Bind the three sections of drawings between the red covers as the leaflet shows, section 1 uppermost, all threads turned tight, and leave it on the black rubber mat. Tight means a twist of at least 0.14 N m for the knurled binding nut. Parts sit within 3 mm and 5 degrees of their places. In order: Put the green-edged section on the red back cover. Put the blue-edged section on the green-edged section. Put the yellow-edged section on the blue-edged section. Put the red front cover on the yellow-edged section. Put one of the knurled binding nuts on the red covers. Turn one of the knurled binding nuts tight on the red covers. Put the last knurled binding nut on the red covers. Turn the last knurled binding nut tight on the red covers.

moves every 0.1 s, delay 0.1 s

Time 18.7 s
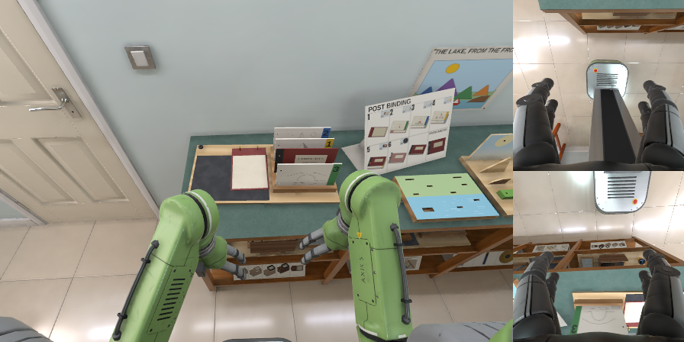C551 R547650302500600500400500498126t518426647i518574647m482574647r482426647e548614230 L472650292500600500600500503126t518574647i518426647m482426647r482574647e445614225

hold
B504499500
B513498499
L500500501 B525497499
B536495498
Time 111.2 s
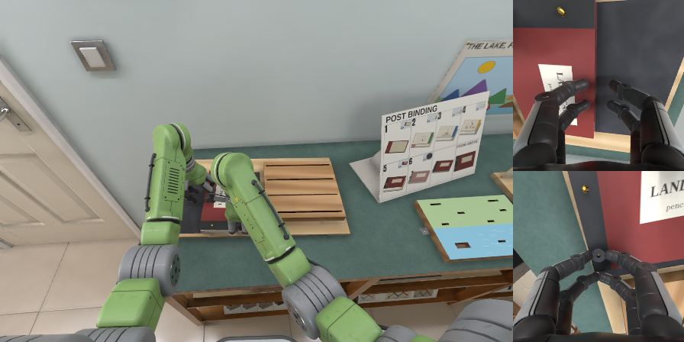C551 R489668330506600498521500598016t518485646i518517646m482506643r482494644e527629270 L454669358513599500401513501028t518522646i518477647m482478647r482521647e448623282

Rt500508497i499488496
R501500499500500500500i499488496m500497499r500503498 Li500501500m500499500
Ri499489496
Rt500506498i499492497m500498499r500502499
R500499499500501500500t500502499i500497499m500499500r500501500
Rt500499500i500501500m500501500r500500501
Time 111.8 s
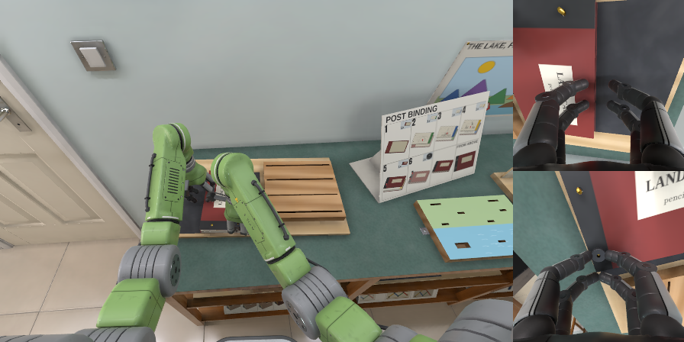C551 R489668330506600498526500597016t518485646i518517647m482507644r482494644e527629270 L454669358513599500401513501028t518522646i518478647m482478647r482521647e448623282

R501499500500498500500t500499500i500501500r500499500
R501498500500494500500t500498500i500501500m500502500r500498500
R501496501500486500500t500498500i500502500m500503500r500497500
R501494503500476500500t500495500i500505500m500508501r500492501
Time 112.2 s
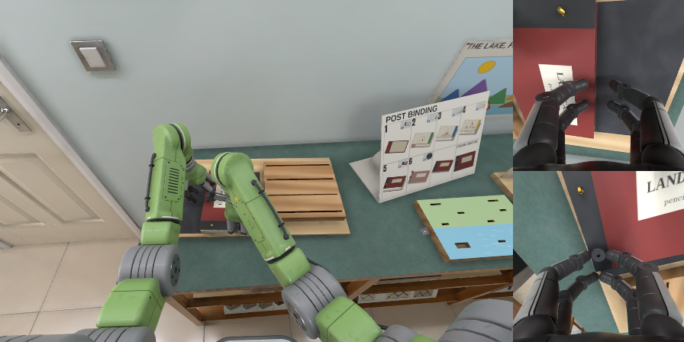C551 R489667330506600498523500597020t518482647i518519647m482508644r482492644e527629270 L454669358513599500401513501028t518522646i518478647m482478647r482521647e448623282

R500494505500462500500t500496500i500504500m500510502r500489502
R499494507500449500500i500502500m500509502r500490502
R498496507500444500500m500507502r500493501
R496499506501443500500m500504501
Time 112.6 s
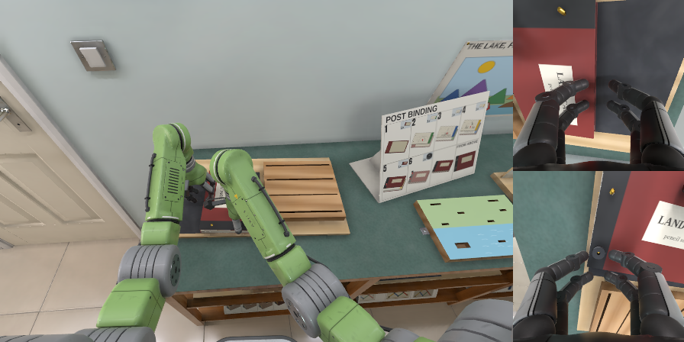C551 R489665333506600502457501590029t518478647i518523647m482518646r482481646e526625271 L454669358513599500401513501028t518522646i518478647m482478647r482521647e448623282

R494500505501443500500
R493499503500442500500r500499500
R493499502500442500500m500501500 Li500501499
R493499500500443500500
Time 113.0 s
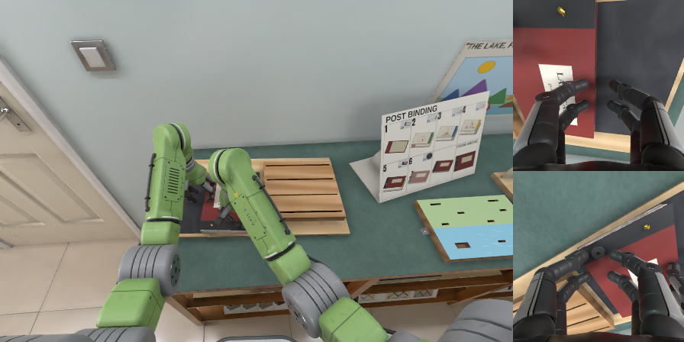C551 R486665335502600506403501525029t518478647i518523647m482521646r482479646e527624270 L454669358513599500401513501028t518522646i518478647m482478647r482521647e448623282

R492499498500443500500
R492499497500443501500
R493500495500443501500 Li500499501
R495500494500443500500
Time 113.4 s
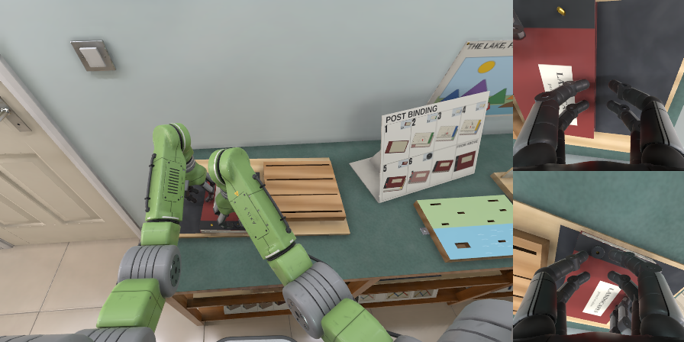C551 R483665335497600505413500451029t518478647i518523647m482522647r482478646e527622270 L454669358513599500401513501027t518522646i518479646m482478646r482521647e448623282

R496499492501443500500 Lm500501500
R497499491500443500500
R500500491500443500500
R501499491500443500500
